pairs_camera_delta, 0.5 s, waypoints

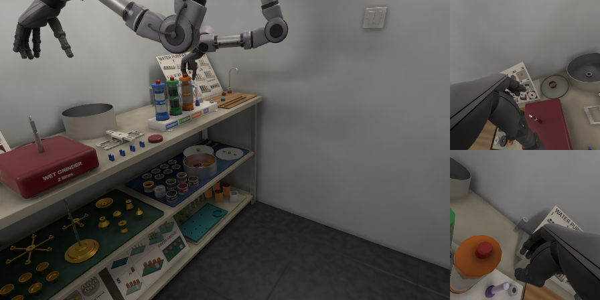R -177 -368 1384, 0 87 49, -81 -28 51, 28, tips 15 25 124, 22 68 125, 5 68 125, -11 40 66, -27 38 59. L -496 -274 783, 3 90 42, 99 4 -17, 96, tips 15 12 123, 26 -105 124, 5 -106 125, -16 -106 122, -40 -102 103. Base. Camera 1252, -3 -91 -42

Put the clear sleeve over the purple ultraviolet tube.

R: position x=-126 y=-14 z=+76 rotation rx=+9.3 ry=-29.5 rz=-14.4 grip=+17 thumb thumb_x=+0 thumb_y=-8 thumb_z=+0 index index_x=+1 index_y=+8 index_z=+0 middle middle_x=+0 middle_y=+9 middle_z=+0 ring ring_x=+0 ring_y=+0 ring_z=+0 little little_x=+0 little_y=+0 little_z=+0 | L: position x=-1 y=+0 z=+0 | base forward=+0 left=+0 turn_left=+0.0
